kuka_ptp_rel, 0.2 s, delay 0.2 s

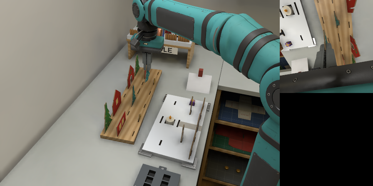R joints 11 -5 101 0 83 46, 600 -109 993, 0 0 -100, 84 54 0, 2. Camera -29 444 1497, 62 -51 -60, -64 -77 -1

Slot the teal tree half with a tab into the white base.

PTP_REL {A1 3.12, A2 -1.78, A3 4.12, A4 -0.17, A5 -2.32, A6 -2.23}
GRIP(0.3)
